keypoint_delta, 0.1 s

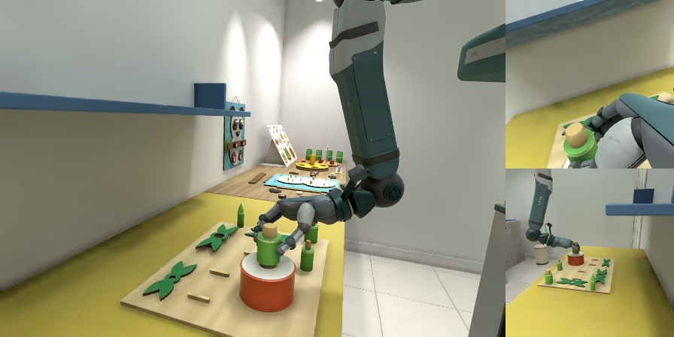R 39 218 450, -60 53 -60, -71 -1 70, 35, tips 15 20 124, 20 69 125, 4 69 125. Camera 324, 1 19 98, 100 -4 0

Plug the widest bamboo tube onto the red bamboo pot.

R500505501490499509511500489t501520495i500488497m500491497
